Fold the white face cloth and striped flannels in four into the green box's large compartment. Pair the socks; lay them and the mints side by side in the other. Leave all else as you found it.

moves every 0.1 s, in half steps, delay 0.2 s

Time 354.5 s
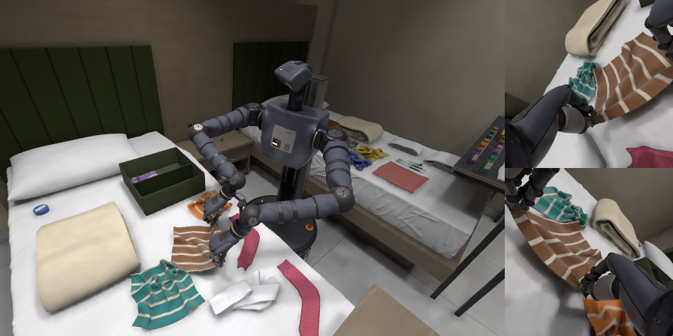C534 R469691433495600506412499452000t515542624i522553626m505554624r487547622l472549610e444621502 L482686385501599489597501522000t517461625i522447626m505451626r487453622l472451610e584627405

R477456495501488504500 L500466500498492501500
R477456495502488503500 L501468502500494503500
R475456493502488503500e490466514 L503468500500494503500
R475456493501488504500 L501468502498492501500
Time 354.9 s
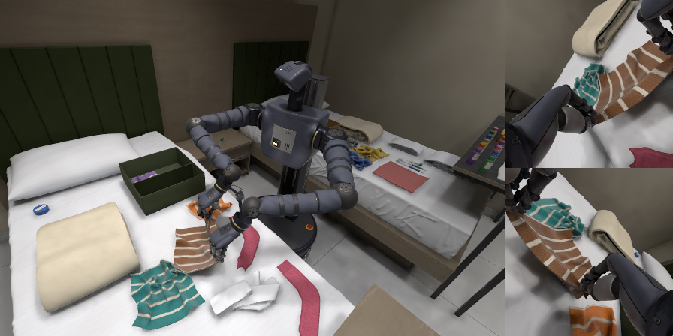C534 R463681432492600506417497445000t515542624i522553626m505554624r487547622l472549610e441615505 L482679385501599488596503528000t517461625i522447626m505451626r487453622l472451610e585623405

R477456495501488504500 L500466500498492501500
R477458495501488504500 L500466500497492502500
R474460491500490503500 L496466498498492504500
R475460488497490502500 L491464494498492504500
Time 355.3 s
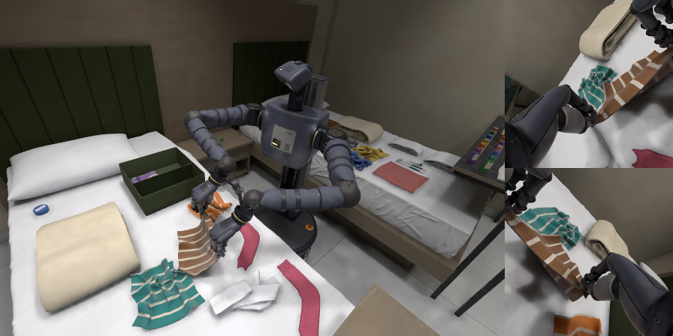C534 R458672430489599506422495437000t515542624i522553626m505554624r487547622l472549610e439608509 L482671385500599487594505533000t517461625i522447626m505451626r487453622l472451610e586620404

R476462487495490503500 L490460493498492504500
R474462487495492503500 L488460494499492506500
R474462487495492503500e495478513 L488462494499492506500
R475462488495492503500 L490464493499492506500
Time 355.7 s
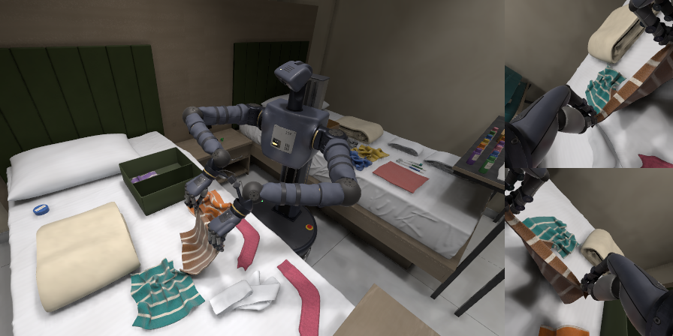C534 R453663427486599503427492432000t515542624i522553626m505554624r487547622l472549610e437605512 L481663384497599485592508539000t517461625i522447626m505450626r487453622l472451610e585617404

R476460487495492503500 L490462493496492505500
R476462487495492503500 L490462493496492505500
R474462487495492503500 L490462493499492506500
R474462487495492503500e497494507 L491462494499490506500e491478501
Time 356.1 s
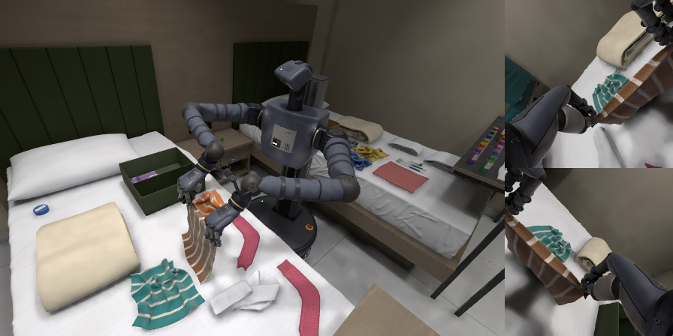C534 R448656425484599499431488428000t515542624i522553626m505554624r487547622l472549610e436601515 L478656383495599484589512544000t517461625i522447626m505450626r487453622l472451610e583614404

R475462488495492503500e498482511 L489460495498492504500
R476464490495492503500e498480514 L489464495498492504500
R485476493497494502500e497494510 L494478495
Re498500504
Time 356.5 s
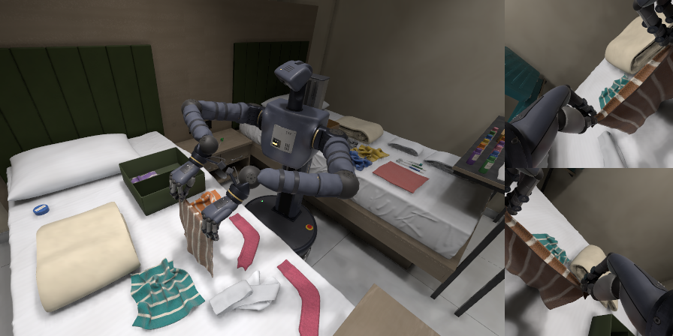C534 R442648422482598495436484425000t515542624i522553626m505554624r487547622l472549610e435598518 L476648381492598483586516549000t517461625i522447626m505450626r487453622l472451610e581610405

hold
hold
R500500503
hold
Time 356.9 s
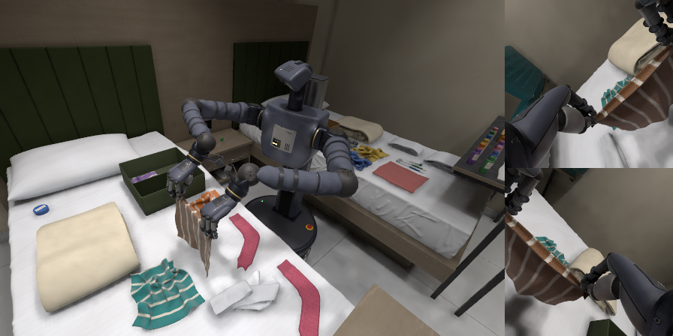C534 R440645420481598493438482423000t515542624i522553626m505554624r487547622l472549610e435597519 L475645381491598482584517551000t517461625i522447626m505450626r487453622l472451610e580609405

hold
hold
hold
hold
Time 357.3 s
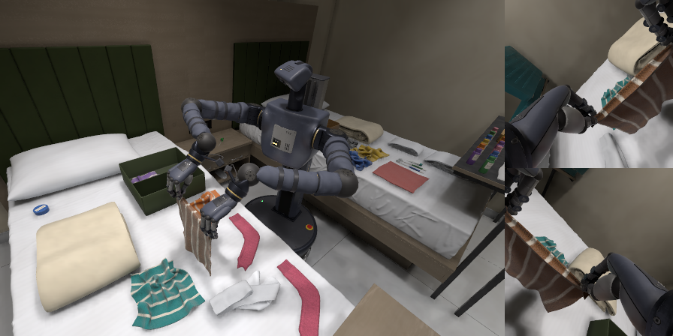C534 R440645421481598493438482423000t515542624i523553626m505554624r487547622l472549610e434597519 L475645381491598482584517551000t517461625i522447626m505450626r487453622l472451610e580609405

hold
hold
hold
hold
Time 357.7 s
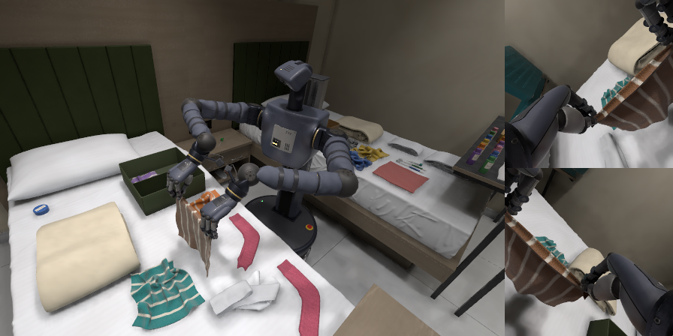C534 R440645421481598493438482423000t515542624i523553626m505554624r487547622l472549610e434597519 L475645381491598482584517551000t517461625i522447626m505450626r487453622l472451610e580609405

hold
hold
hold
hold
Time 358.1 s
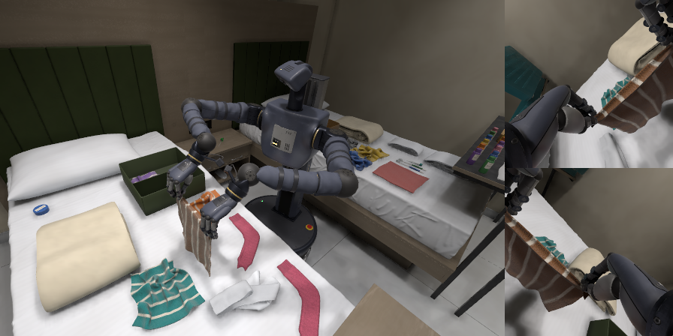C534 R440645421481598493438482423000t515542624i523553626m505554624r487547622l472549610e434597519 L475645381491598482584517551000t517461625i522447626m505450626r487453622l472451610e580609405

hold
hold
hold
hold
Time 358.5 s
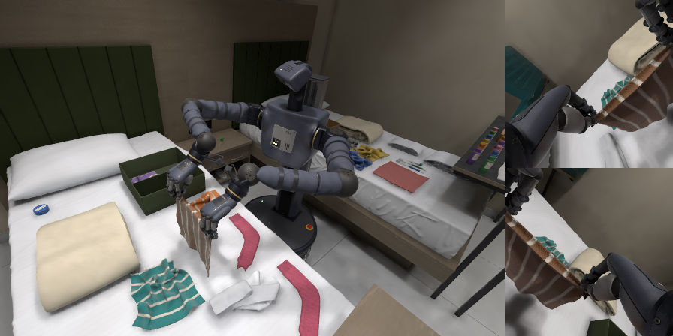C534 R440645421481598493438482423000t515542624i523553626m505554624r487547622l472549610e434597519 L475645381491598482584517551000t517461625i522447626m505450626r487453622l472451610e580609405

hold
hold
hold
hold
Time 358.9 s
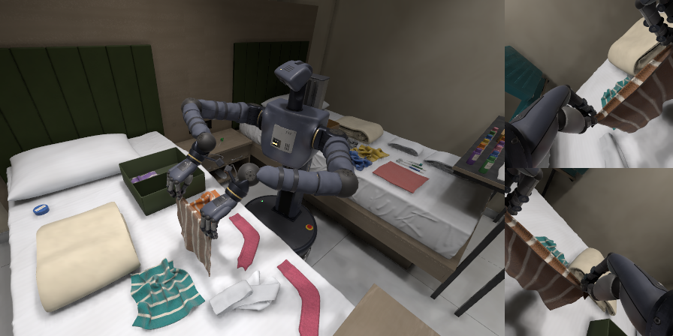C534 R440645421481598493438482423000t515542624i523553626m505554624r487547622l472549610e434597519 L475645381491598482584517551000t517461625i522447626m505450626r487453622l472451610e580609405

hold
hold
hold
hold
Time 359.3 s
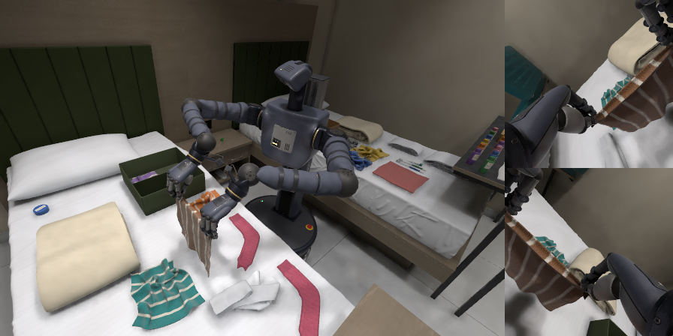C534 R440645421481598493438482423000t515542624i523553626m505554624r487547622l472549610e434597519 L475645381491598482584517551000t517461625i522447626m505450626r487453622l472451610e580609405

hold
hold
hold
hold
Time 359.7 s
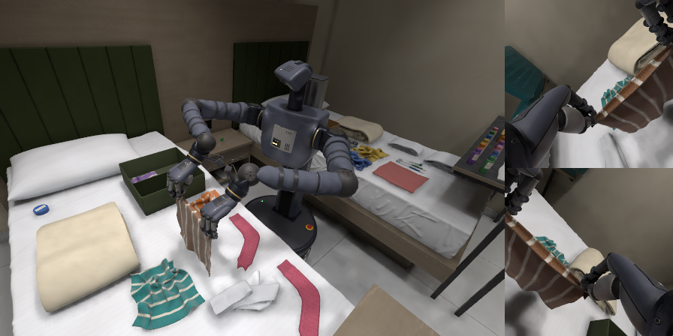C534 R440645421481598493438482423000t515542624i523553626m505554624r487547622l472549610e434597519 L475645381491598482584517551000t517461625i522447626m505450626r487453622l472451610e580609405

hold
R488502501 L490502500498500501500
R474506501498500501500 L477506499
R467508501 L471508501500500503500
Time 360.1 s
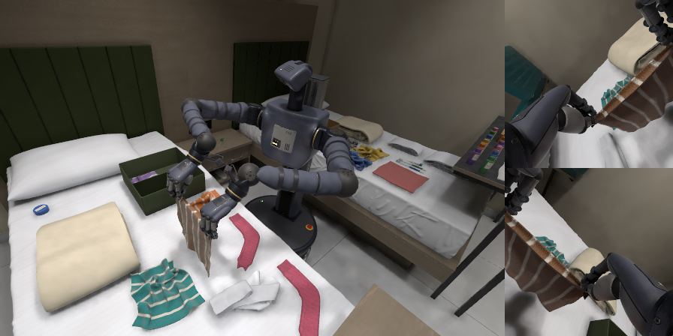C534 R440645421481598493438482423000t515542624i523553626m505554624r487547622l472549610e434597519 L475645381491598482584517551000t517461625i522447626m505450626r487453622l472451610e580609405

R470508502498500501500 L471508501498500504500
R472508502498500504500 L471506501
R474508501 L476506500497500502500
R482510503498500501500 L486510500
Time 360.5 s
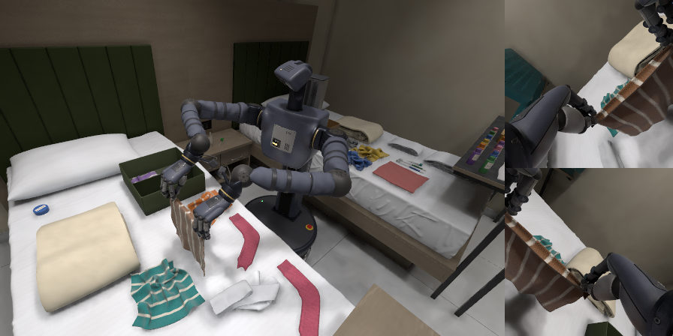C534 R434646421480598491438481424000t515542624i523553626m505554624r487547622l472549610e433598521 L468647381489598481584519551000t517461625i522447626m505450626r487453622l472451610e576610406

R495512503 L498514501
R505514504 L504516502
R505516504 L507516503
R503516505 L505516504
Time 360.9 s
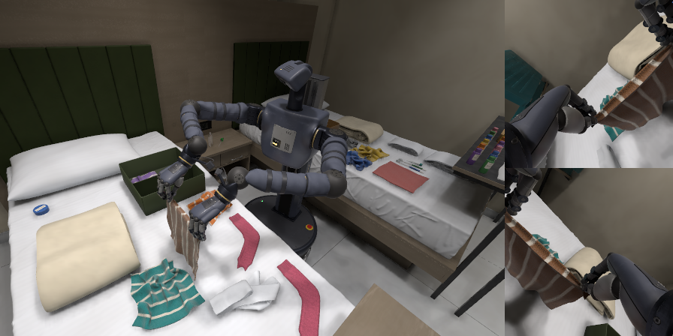C534 R431648421479597491438480424000t515542624i523553626m505554624r487547622l472549610e432600522 L466649381488597480584520550000t517461625i522447626m505450626r487453622l472451610e573611407

R505516507 L506516505
R512518511502500499500 L514518510502500499500
R520522518503500498500 L523520515504500495500
R525522522505500497500e497500507 L525522519504500495500
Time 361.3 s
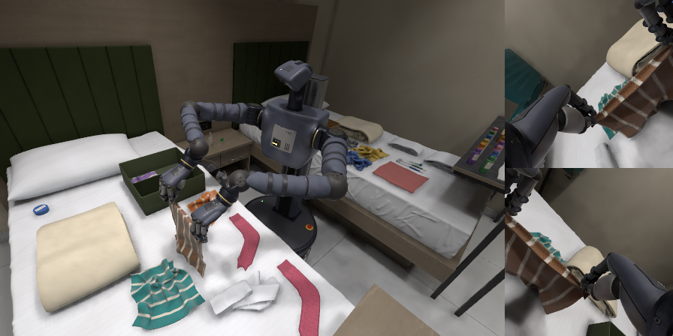C534 R432652422479597491438480424000t515542624i523553626m505554624r487547622l472549610e432602522 L467653382488597480584521550000t517461625i522447626m505450626r487453622l472451610e574613406

R523522523507500495500 L524522520504500495500
R524522520507500495500 L524522520504498495500
R524524520505500497500 L525524522503500493500e515502497
R525526522505500497500 L527526520503500493500e519498496
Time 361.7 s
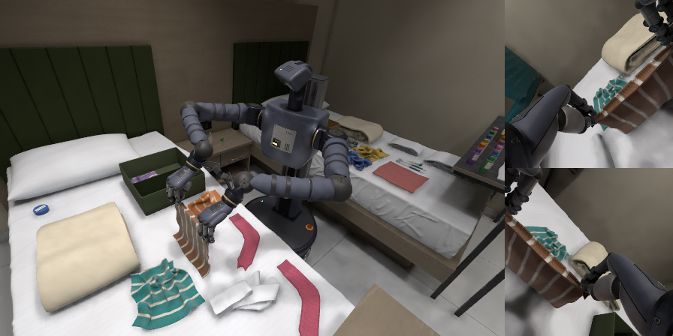C534 R438657427482598494438484423000t515542624i523553626m505554624r487547622l472549610e431603523 L472657387492598483585516551000t517461625i522447626m505450626r487453622l472451610e578615405

R526530523505500497500 L528528522504500495500
R526532523505500497500 L528532522504500495500
R526530523505500497500 L528532522503500493500
R527532525507500495500 L529532524503500493500
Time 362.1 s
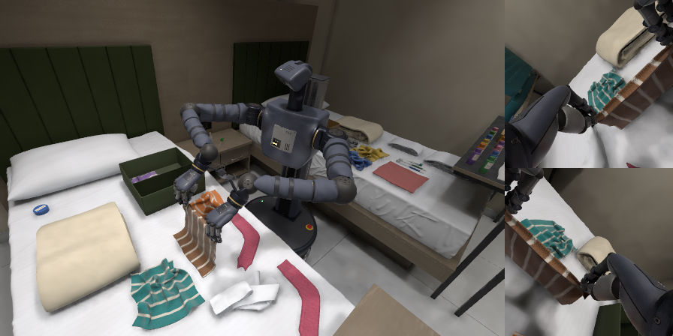C534 R443663431485599497437488423000t515542624i523553626m505554624r487547622l472549610e431605524 L478663392495599485585512551000t517461625i522447626m505450626r487453622l472451610e581616405

R527532525507500495500 L529532524504500495500
R528532522507500495500e498506501 L528532522504500495500
R526532523505500497500e498508501 L528532522504500492500
R526530523505498497500e500508500 L528532522
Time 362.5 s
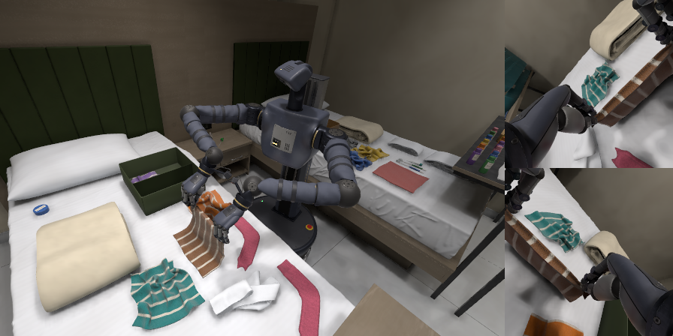C534 R449669436487599501437493423000t515542624i523553626m505554624r487547622l472549610e431608524 L483669396499599487585508551000t517461625i522447626m505450626r487453622l472451610e585619404

R527532525505500497500 L528530522504500495500
R529532524507500495500 L529532524505500494500e514508500
R525528522 L527528520504500495500
R515518514503500498500 L516520513502500496500
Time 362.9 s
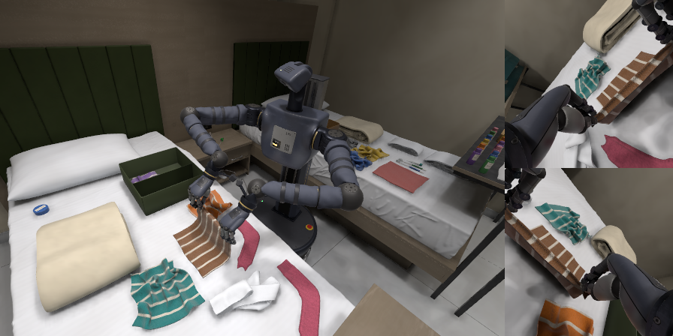C534 R455677441490599505437498422000t515543624i523553626m505554624r487547622l472549610e431610524 L490677402503599490586503551000t517461625i522447626m505450626r487453622l472451610e589622404

L506508505
hold
hold
hold
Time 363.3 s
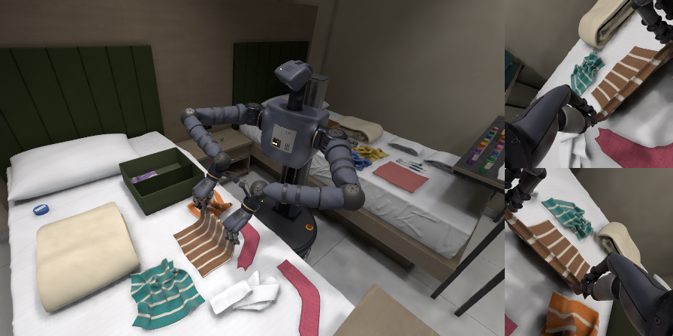C534 R458680444492599507437500422000t515543624i523553626m505554624r487547622l472549610e431611523 L493681404505599491586500551000t517461625i522447626m505450626r487453622l472451610e590623404

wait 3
R491506494502500499500 L491506491500500497500
R482512485503502498500 L481512484
R478516483503502498500 L476516480502500496500
R478518483503502498500 L476516480502500496500
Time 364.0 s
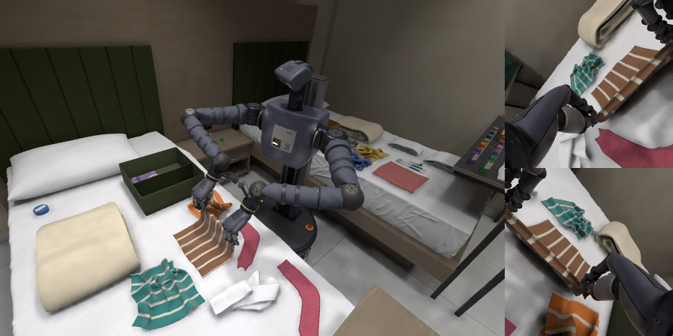C534 R458681443492599507437501422000t515543624i523553626m505554624r487547622l472549610e431611523 L492681404506599492586499551000t517461625i522447626m505450626r487453622l472451610e589623404

R477516485505504497500 L476516480502500496500
R477516485 L475516481502500496500
R477518485504502495500 L476518480504498495500
R476518483505502494500 L477518482503498493500
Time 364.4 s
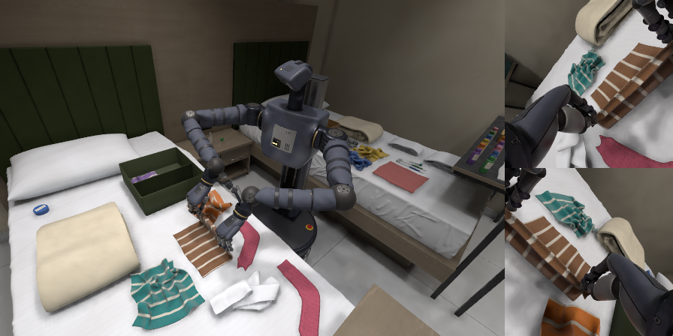C534 R453685440495599510435505424000t515543624i523553626m505554624r487547622l472549610e431613521 L487685399509599493586495551000t517461625i522447626m505450626r487453622l472451610e584624405

R476518483505502497500 L477518482503498493500
R476518483505500497500 L477518482503498493500
R476518483507500495500 L477520482504500495500
R476520483507502495500 L477520482504500495500
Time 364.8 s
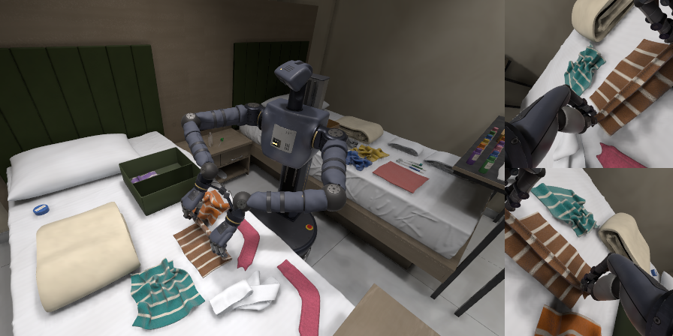C534 R449689437498599514434509425000t515543624i523553626m505554624r487547622l472549610e432616520 L482689396514599496585491552000t517461625i522447626m505450626r487453622l472451610e577626407

R477520482504502495500 L477520482503498493500
R476518483504500495500 L477518482503498493500
R478516486505500497500 L480516485503500493500
R484516487505500497500t506540476 L485516486504500495500e468500513
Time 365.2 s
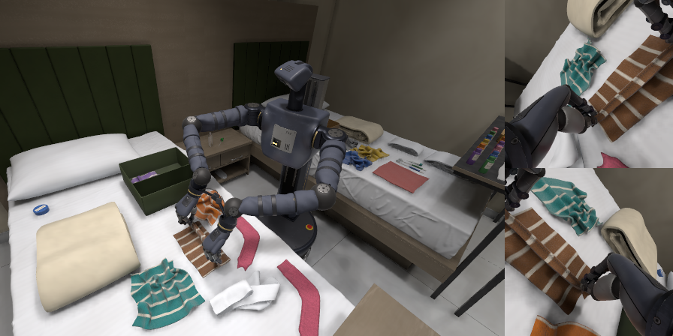C534 R444693433502598518434515426000t515543624i523553626m505554624r487547622l472549610e434618517 L477693392518598499584485553000t517461625i522447626m505450626r487453622l472451610e569628409

R485514489505500497500 L486516488504498495500
R485514489505502497500 L486514488502498496500
R485516489505502497500 L486514488501500494500
R485516489505500497500 L486514488502500496500
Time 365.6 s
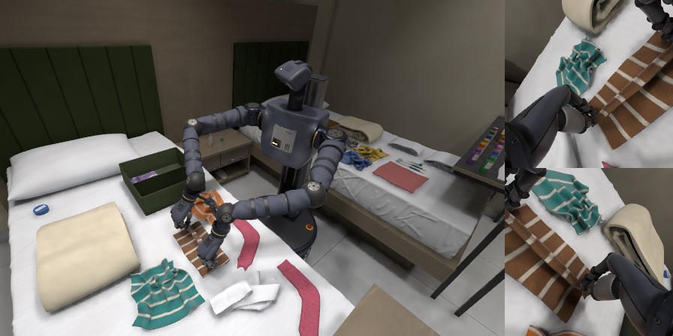C534 R440697430506597522434520427000t515543624i523553626m505554624r487547622l472549610e436621514 L473697389523597502582479553000t517461625i522447626m505450626r487453622l472451610e562629413

R485514489502500496500 L486514488504498495500
R485514489502500496500e510504486 L486516488504498495500
R486514490505502497500 L486516488501500494500
R486512490505502497500 L488514489502500496500
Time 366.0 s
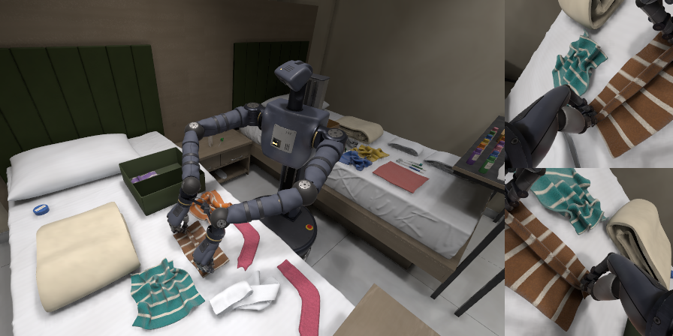C534 R438700428509597524435524428000t515543624i523553626m505554624r487547622l472549610e438623511 L471700387526596505581476553000t517461625i522447626m505450626r487453622l472451610e555631417

R491510494 L493508493
hold
hold
hold
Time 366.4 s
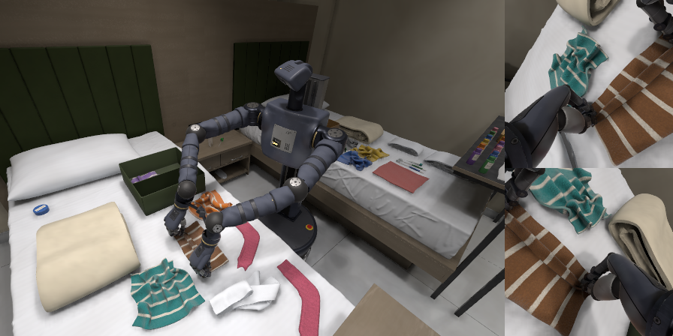C534 R435703426512595527435528430000t515543624i523553626m505554624r487547622l472549610e440625508 L468703386529596507580472552000t517461625i522447626m505451626r487453622l472451610e548632422

R497498500t505535480i496477489m499492496r500502500l500502500 Lt503461478i496524488m500510494r500497500l500497500
Rt502514492i498494496m499503499r499512501l497510501 Lt500482491i498507496m499497498r500492500l498489501
Rt501488499i499513499m499514500r499521501l499519501 L502500499t498510499i499487499m499482500r499478501l499478501
Rt500478500i499519499m500517501r499522500l500520500 Lt498520500i499481499m499477501r499477500l500477500
Rt501474501i498520498m500518501r501514499 Lt499523500i499481498m500480500r501483500l502485499
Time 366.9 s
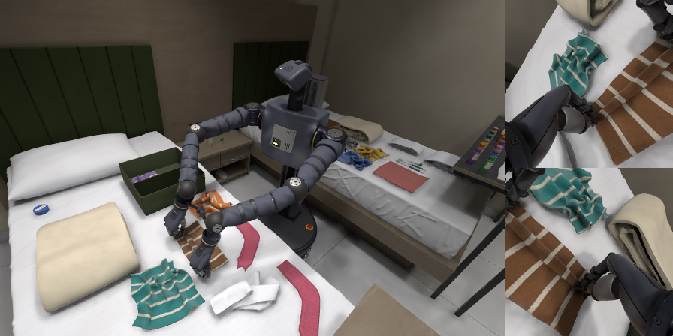C534 R435703426512596527435528430000t515543624i522554627m504555624r487550622l471552610e440625508 L468703386529596506581472552000t517461625i522446627m504449625r487450622l472448610e548632422

Rt500484501i499512500m500509501r501508499l501507499 Lt500514500i499488499m500490499r501492499l502493499
Rt500495500i500503500m500503500l501505499 Lt500504500i500496500m500498499l501497499
Rl501504499 Lt500499500i500500501
R499498498497500502500m500499500 L497498500498500501500r500499500
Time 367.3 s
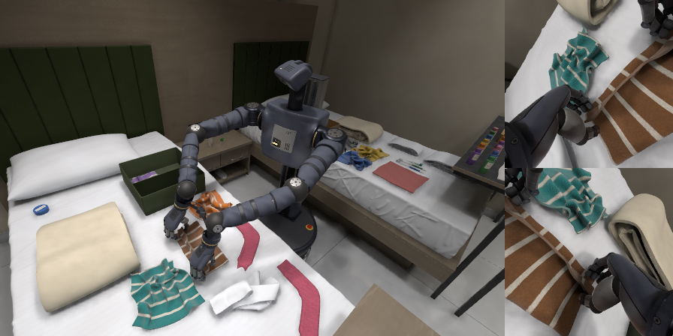C534 R435703426511596527435528430040t515520624i521574625m504574625r487572622l471572610e440625508 L469703385529596506580472553039t515481624i521427624m504426625r487428622l472426610e548632422

R495498496493500505500 L495498496495500506500
R493498493491500509500 L494498495494500512500
R493498493490500510500 L494500495494500512500
R494498495490500510500 L494500492494500512500
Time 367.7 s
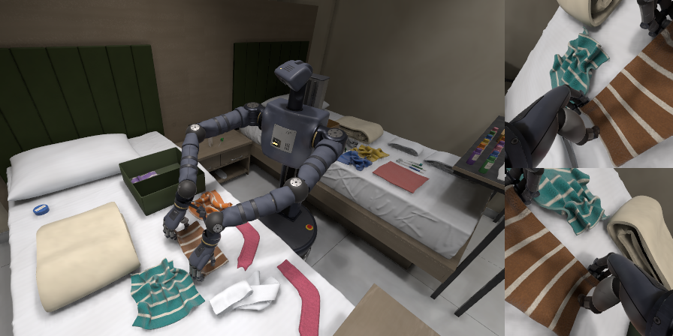C534 R434703426510596525434525429039t515520624i521573625m504574625r487574622l472576609e440624508 L468703385527596505581475553038t515480624i521426625m504427625r487426622l473424609e549632422

R492500496489500508500 L493498493492500513500
R491500494489500508500 L493498493492500513500
R494500495490500510500 L494500495494500512500
R494498495490500510500 L494500495494500512500
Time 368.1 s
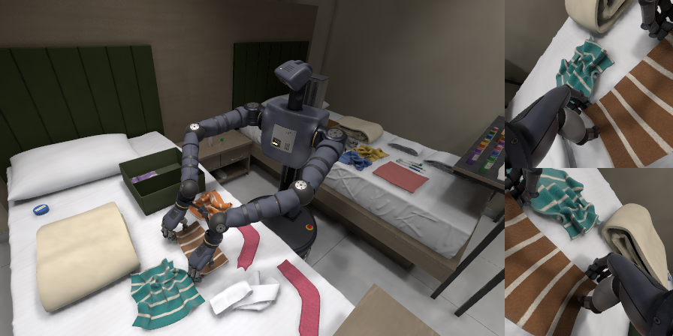C534 R432702424503598517433515428039t515520624i521573625m504573625r487574622l472576609e438624510 L466702383518598499583486554038t515480624i521427625m504427625r487426622l473424609e553633419

R494498495489500508500 L494498495494500512500
R491500494489500508500 L493498493494500512500
R492500496490500510500 L494498492494500512500
R492498496490500510500e496496505 L494498495492500513500
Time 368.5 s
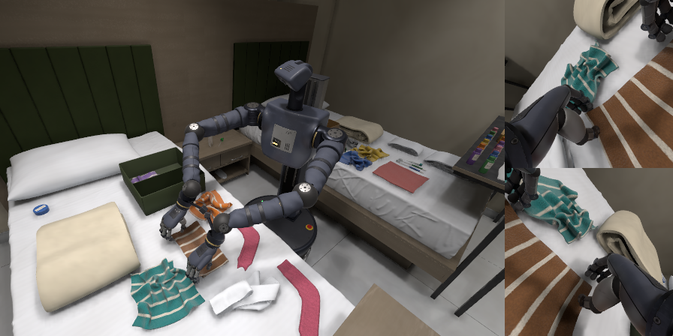C534 R431702422496600509432504427039t515520624i521573625m504573625r487574622l472576609e438625512 L464702382509599494584496554038t515480624i521427625m504427625r487426622l473424609e556634417

R494496495488500511500 L494496495490500514500e517498490
R494494495486500512500 L494496495489500515500
R494494495486500512500 L493492493490500517500
R494494495486500512500 L494494495492500516500
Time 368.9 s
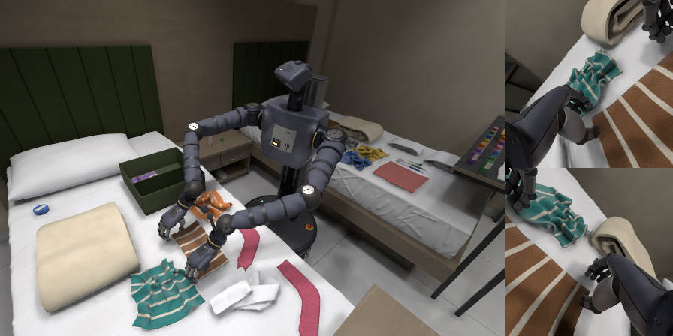C534 R429702421490599502432495427039t515520624i521573625m504573625r487574622l472576609e437625513 L463702380500599490584505555038t515480624i521427625m504427625r487426622l473424609e559635415

R492494496486500512500 L495494493490500514500
R495488496488500511500 L495490496492500513500
R496476498 L496476498496500508500
R498468497497500502500 L496466498498500504500
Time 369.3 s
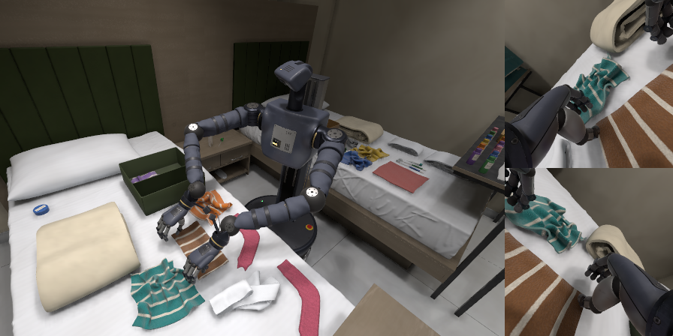C534 R427700419480597491434479428039t515520624i521573625m504573625r487574622l472576609e436626515 L461700378488597481582521553038t515480624i521427625m504427625r487426622l473424609e563636414

R499464498497500502500e496478501 L499464498497500502500
R497464500 L499466498
R497464500500500503500 L499464498500500503500
R503466508500498500500 L508464501501502502500
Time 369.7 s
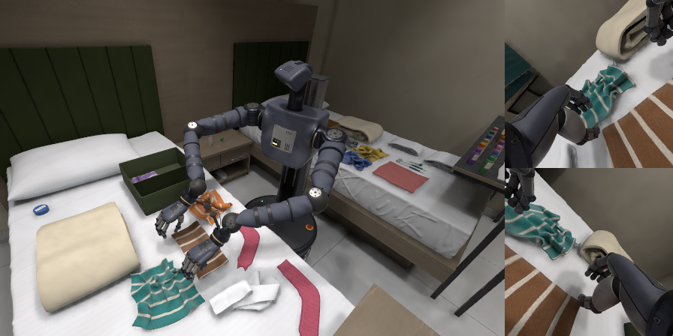C534 R426694419476596487434474429039t515520624i521573625m504573625r487574622l472576609e435624516 L460694378483596478581526553038t515480624i521427625m504427625r487426622l473424609e565635413

R515464524504494495500 L527464508504504495500e531468481
R522464538507492490500 L540464516507508490500e538460478
R523464543509492489500 L544464518509508489500e542462480
R522466541509492491500 L545466515510508490500
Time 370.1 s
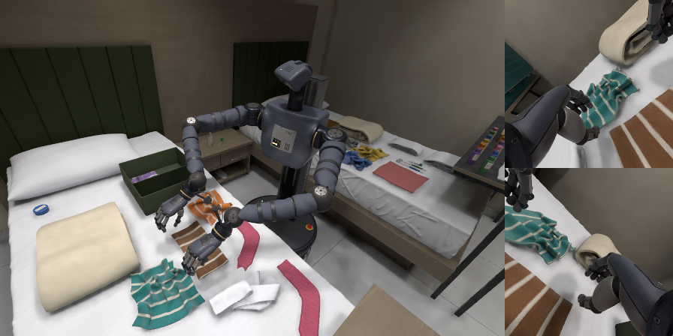C534 R427687421477597487436475428039t515520624i521573625m504573625r487574622l472576609e433619519 L462687378484596479582525552038t515480624i521427625m504427625r487426622l473424609e569630410

R522466541509492491500 L545466515510510490500
R522464541509492489500 L545464515507510490500
R523464543509492489500 L545462515507508490500
R516474533507492493500e495472523 L535472512509506491500
